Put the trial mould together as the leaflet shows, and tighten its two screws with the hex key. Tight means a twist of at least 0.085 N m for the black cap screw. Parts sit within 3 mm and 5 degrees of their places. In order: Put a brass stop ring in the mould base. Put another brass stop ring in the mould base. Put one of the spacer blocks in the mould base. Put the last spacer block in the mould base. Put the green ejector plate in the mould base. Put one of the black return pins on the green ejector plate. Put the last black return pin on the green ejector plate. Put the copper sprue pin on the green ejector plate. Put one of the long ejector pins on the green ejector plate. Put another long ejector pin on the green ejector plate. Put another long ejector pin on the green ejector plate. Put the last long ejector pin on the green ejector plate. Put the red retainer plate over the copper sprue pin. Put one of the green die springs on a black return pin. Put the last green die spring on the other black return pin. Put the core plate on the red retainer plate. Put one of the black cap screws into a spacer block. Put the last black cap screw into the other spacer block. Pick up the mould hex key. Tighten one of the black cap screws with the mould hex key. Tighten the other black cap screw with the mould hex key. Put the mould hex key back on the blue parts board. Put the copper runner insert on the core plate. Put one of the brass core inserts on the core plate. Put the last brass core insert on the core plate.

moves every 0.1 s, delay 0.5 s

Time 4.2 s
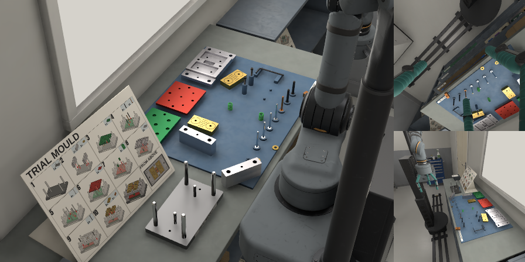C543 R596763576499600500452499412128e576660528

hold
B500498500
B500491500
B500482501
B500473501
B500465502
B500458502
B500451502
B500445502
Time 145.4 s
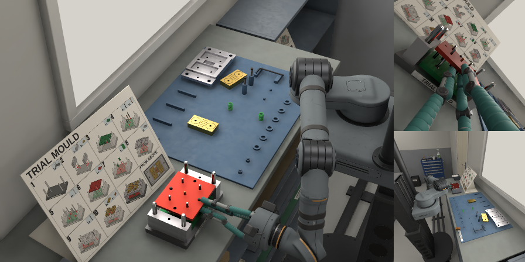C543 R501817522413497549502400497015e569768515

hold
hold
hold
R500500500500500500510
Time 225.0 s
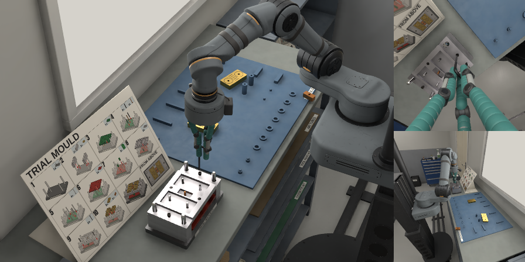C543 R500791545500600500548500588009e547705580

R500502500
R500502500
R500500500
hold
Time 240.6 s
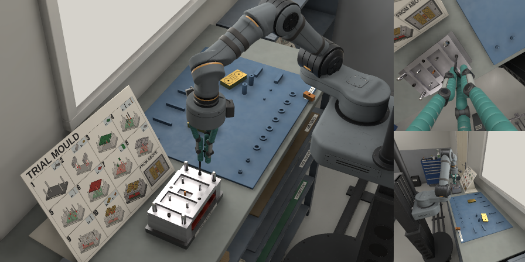C543 R501795545499600500537500593009e547705580

R492500500499556501500
R493501502499556501500
R493501503500556500500
R494501504500556500500
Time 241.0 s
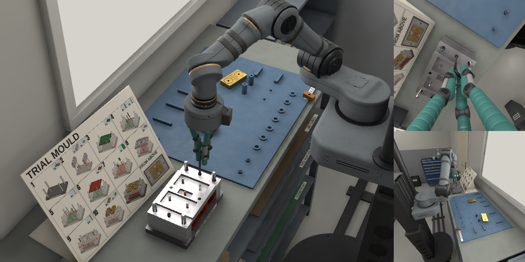C543 R500795544500600500577500564009e546707579

R495501506500556500500e498506504
R496501507499556501500e500506506
R498501508499556501500e499504505
R499500508500556500500e500503505
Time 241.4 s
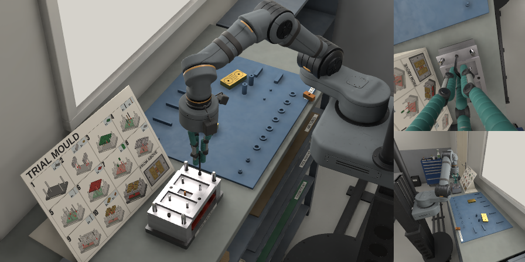C543 R496795544500600500599501485009e543709578

R501500507500556500500e503503506
R502500507500556500500
R504500507499555500500
R505500506499556500500
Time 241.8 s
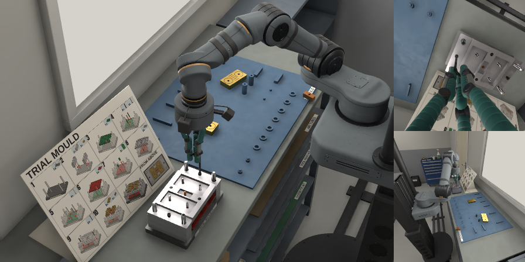C543 R494795546500600501553501415009e542711579

R507500504500556500500
R507500503500556500500
R508500501500556500500
R508500499500556500500
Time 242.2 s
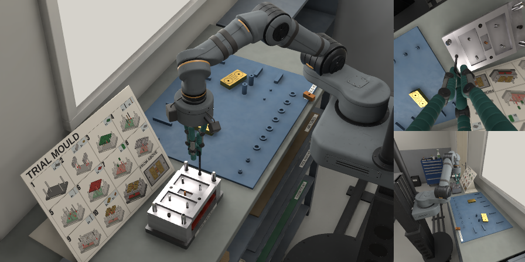C543 R494795549501600501470501405009e542712582

R507500498500556500500e507507500
R507500496499556499500
R506500495499556500500
R505500494499552500500
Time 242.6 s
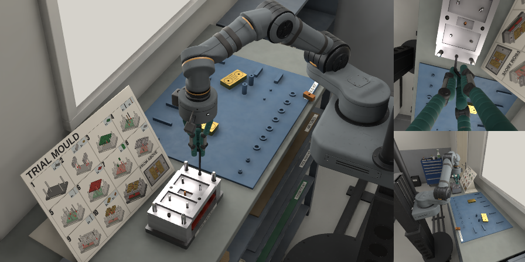C543 R497795551500600500408500460009e546712584

R502500496499532500500
hold
R500500500500502500500
hold
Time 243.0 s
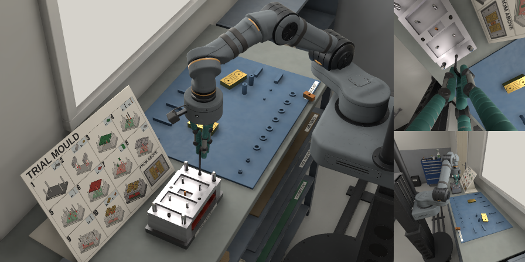C543 R500795551500600500410500544009e548714585

hold
R500497500
R500495501500496500500
R498495503500475500500
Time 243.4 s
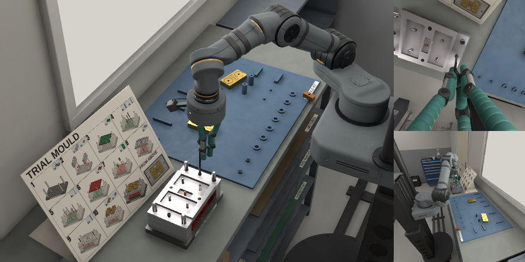C543 R502795549500600499442501581009e549715584

R496499505500453500500
R494500505500444500500
R493500505501443500500
R492500503501442500500e493499499
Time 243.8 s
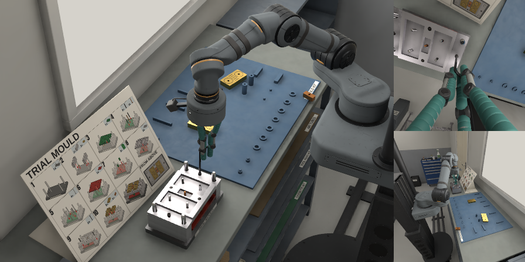C543 R502795549500600500443500582009e550715584

R491500500501442500500e494501497
R492500499500442500500e492499496
R492500497500442500500e493499496
R493500495500442501500
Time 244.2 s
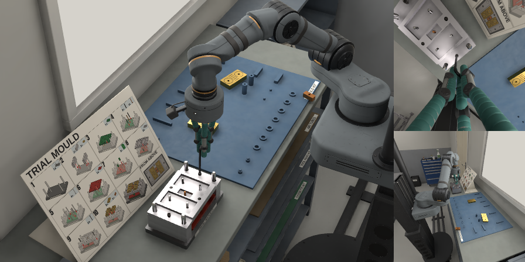C543 R500794551500600499407501536009e548713585

R495500494500442501500
R496500493501442500500
R497500493501442500500
R499500492501442500500
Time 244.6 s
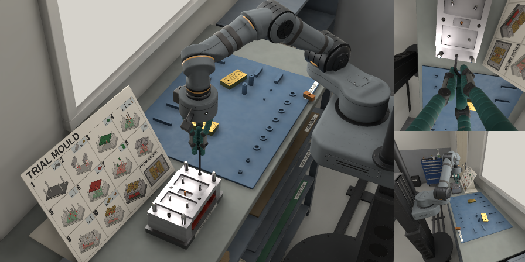C543 R497794551501600500413501450009e545712584

R501500493501442500500
R503499493501442500500e501500495
R505500493500442499500
R506500495500442499500
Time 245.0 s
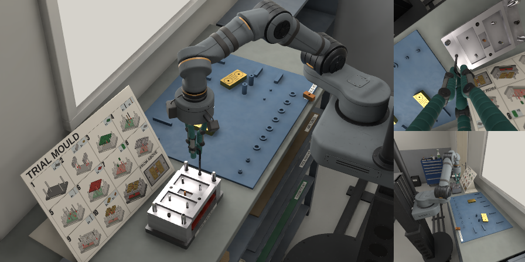C543 R494794548500600500496500400009e542711581

R507500496501442500500
R508500497501442500500
R508500499501442500500
R508500501500442499500
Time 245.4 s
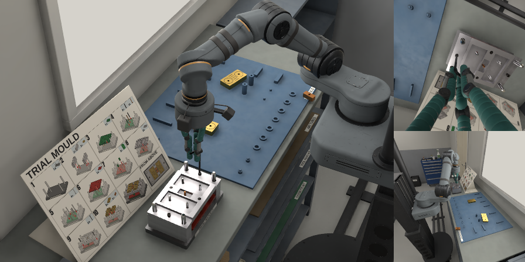C543 R494794545499600501567501426009e542710579

R507500503500443499500e506496505
R506500504501450500500e505499504
R505499503501460500500
R503499502500472500500
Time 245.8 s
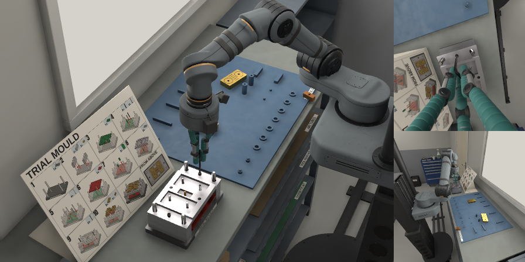C543 R497794543499600501600501506009e544708578

R501501502500482500500
R500501501500491500500
R500502500
R501503500
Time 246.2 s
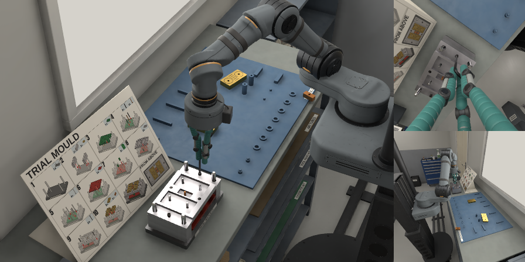C543 R500794545499600500562500579009e547706580

R500504500
hold
hold
R499500499500512500500
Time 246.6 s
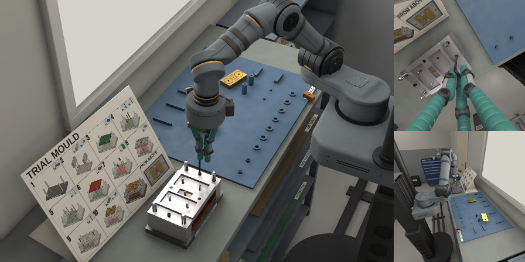C543 R501794545499600500535500594009e547705581

R498500498500525500500
R496500497500535500500
R495500497500543500500
R494500497500550500500
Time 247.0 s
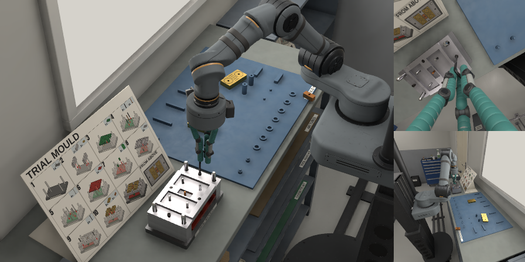C543 R501795545499600500535500594009e547705580

R493500498499554501500
R492500500499556501500
R492500502499556500500e495508501
R493501503500556500500e495509500
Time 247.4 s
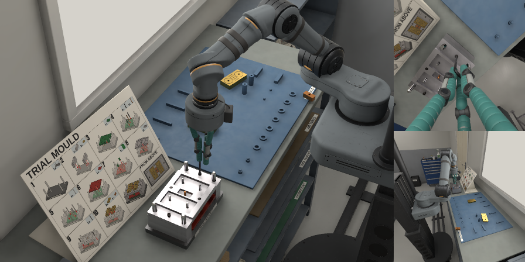C543 R500795544500600500570500571009e546706579

R494501505500556500500e498506503
R495501506500556501500e498505503
R496501507500556500500
R498501508500556500500
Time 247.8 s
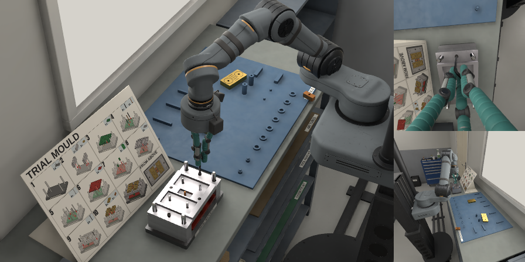C543 R497795543500600500600500507009e544708578

R499501508500556500500
R501501508500556500500
R503501508500556500500
R504501507500556501500
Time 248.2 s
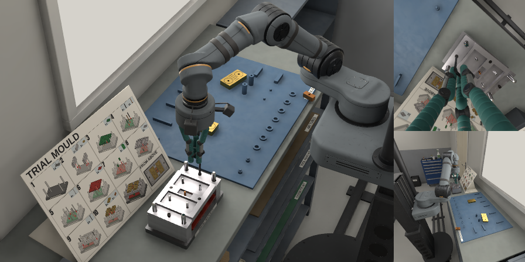C543 R494795545500600501570500429009e542711579

R505501505500556500500e507504507
R506501504499556500500
R507501503499556500500
R508501501500556500500
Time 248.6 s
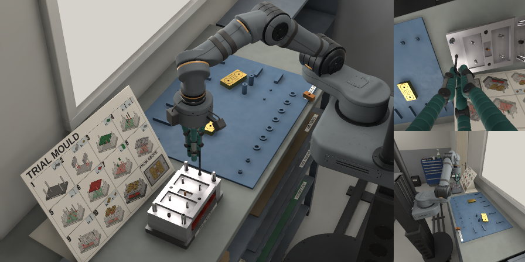C543 R494795549501600500491501400009e542712581

R508500499500556500500
R507500498500556500500
R507501496499556499500e505506500
R506500495499556499500e504509499
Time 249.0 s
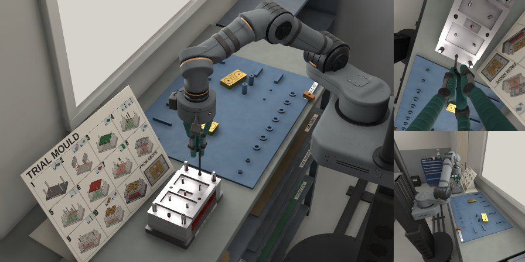C543 R496795551501600500419500442009e545713584

R505500494499552500500
R502500496500532500500
hold
R500500500
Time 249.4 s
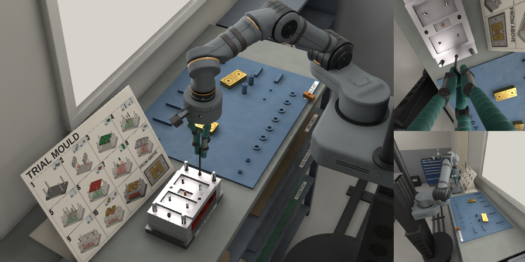C543 R500795551500600500403500524009e548713585

hold
hold
R500497500
R500495501500497500500
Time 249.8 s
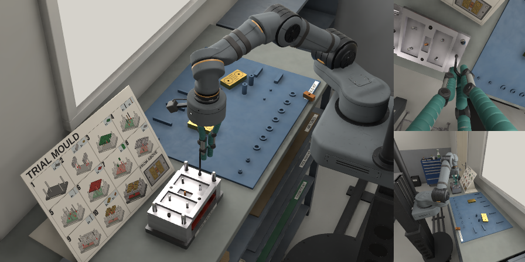C543 R502795549499600500441500581009e550716584

R498496503500476500500
R496499505500453500500
R493500505500444500500
R493500505501443500500
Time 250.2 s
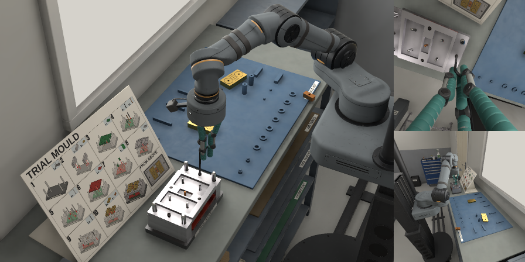C543 R502795549500600499442500581009e550715584

R493500503501442500500
R492499500501442500500
R492500499500442500500e492502497
R492500497500442500500
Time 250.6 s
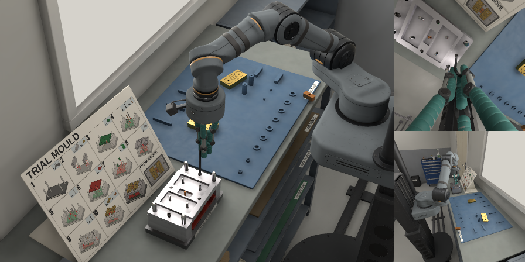C543 R501794550500600499416501555009e549714585

R493500496500442500500
R494500494500442501500
R496500493501442501500
R498500492501442500500
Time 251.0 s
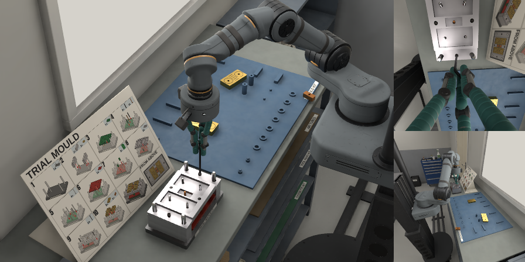C543 R498794551501600500405501470009e546711584

R499500492501442500500
R501500492500442500500e498500494
R503500493500442499500e501501497
R505500494501442500500
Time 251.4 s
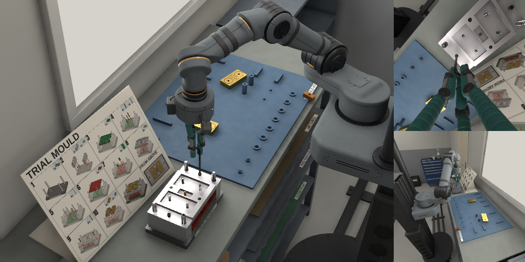C543 R494794550501600500463500407009e543711583

R506500494501442500500
R507500495501442500500
R508500498501442499500
R508500500500442499500
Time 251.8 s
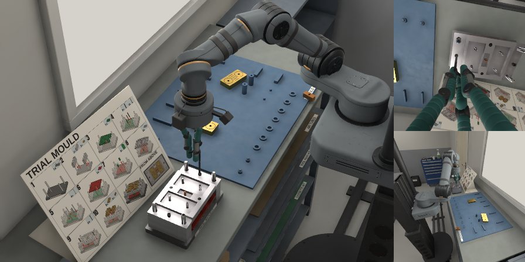C543 R494794546500600501549501413009e542710580

R508500501500442499500
R507499503500443500500
R506499503501450500500
R504500504501459500500e504501504
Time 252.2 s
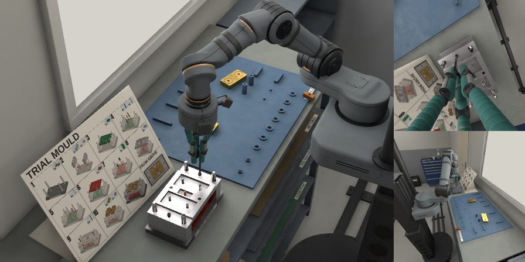C543 R496794544499600501599501484009e544708578

R502501503501472500500e503502503
R502500502500483500500
R501501500500492500500
R500503500500497500500
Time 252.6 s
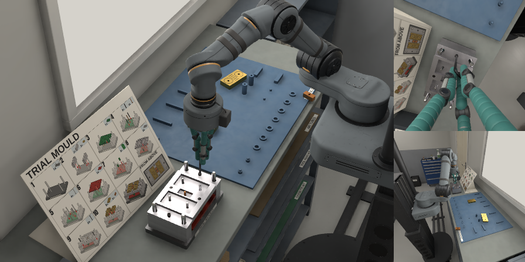C543 R500794544500600500575501566009e546705579

R500503500
R500503501
hold
R500501500
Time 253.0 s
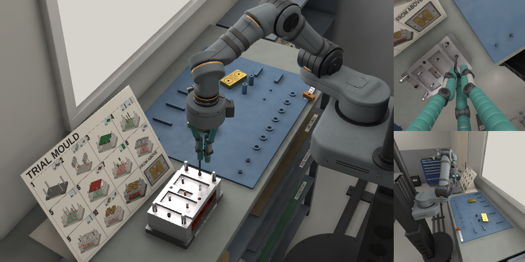C543 R501794545499600500537500593009e547705581

hold
hold
R499501499500513500500
R497501497500526500500
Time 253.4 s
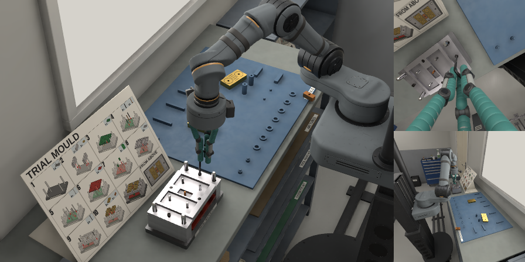C543 R501795545499600500535500594009e547705581

R496501497500536499500
R494501497499545500500
R493501497499552500500
R492501498500556500500
R492501500500557500500
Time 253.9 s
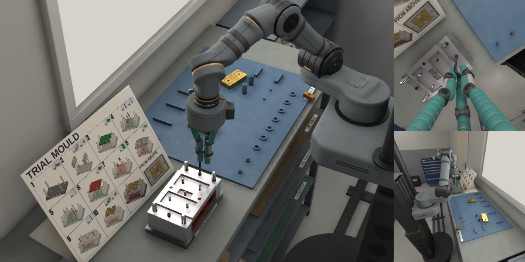C543 R501795545499600500547501588009e547705580

R492501502499557500500e494509501
R493501504499558501500
R494501506499558501500
R495501507500558500500
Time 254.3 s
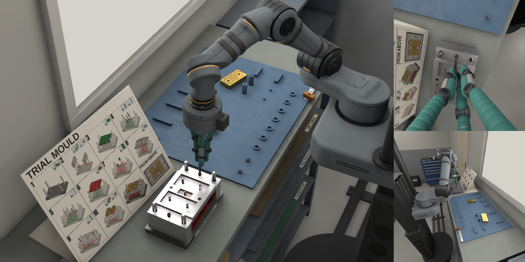C543 R499795543500600500593500536009e545707579

R496501507500558499500
R498501508500558500500
R500501508500557500500
R502501508500557500500e502505506
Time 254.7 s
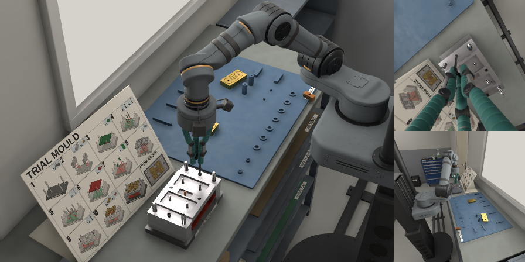C543 R495795544500600500587500451009e543710578

R503501507500558500500e505505507
R505501507500558500500
R506501505500554500500
R504501503500538500500
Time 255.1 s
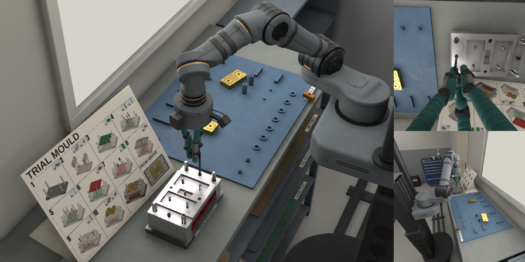C543 R494795548500600500517500401009e542711580

R502501501500522500500
R501501501500515500500
R501501501500513500500
R501501501500512500500
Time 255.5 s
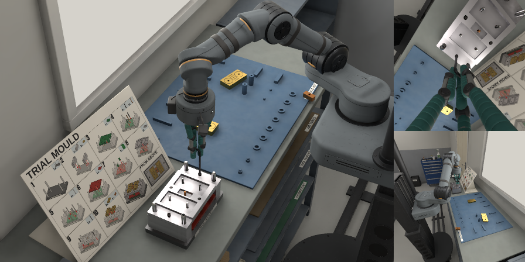C543 R496796551501600500435500424009e543712583

R502501500500513500500
R502501500500513500500
R502501500500512500500
R501501500500512500500
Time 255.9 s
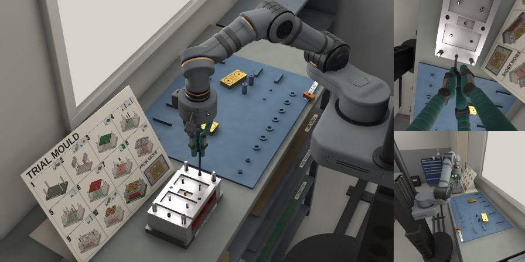C543 R497796551501600500411500454009e545712584

R501501500500513500500
R502501500500513500500
R502501500500513500500
R502500499500513500500
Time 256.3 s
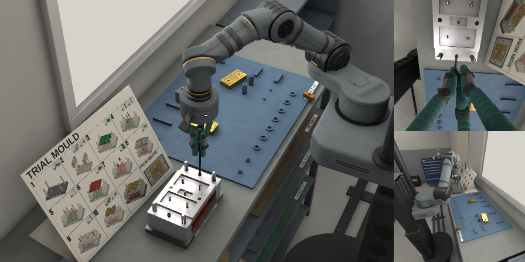C543 R498796552501600499405500470009e546712585

R501500499501513500500
R501500499500513500500
R501501500500512500500e502504501
R500500500500499500500
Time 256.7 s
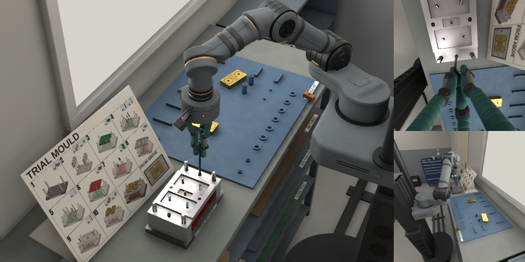C543 R498796552500600499401500490009e547712585

hold
hold
hold
hold
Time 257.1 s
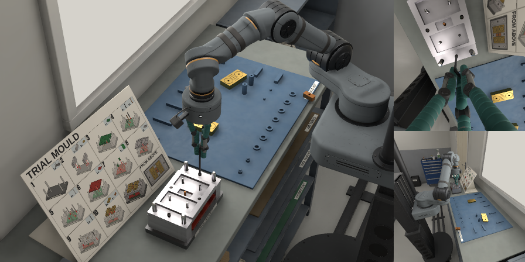C543 R499796551500600500400500510009e547712585

R500500500500503500500
R500500500500505500500
R500499499500504500500
hold
hold
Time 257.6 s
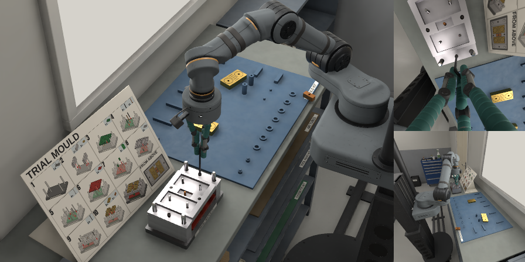C543 R499796551500600500400500507009e547713585

R500500500
hold
R500500500500501500500
R500500500500503500500
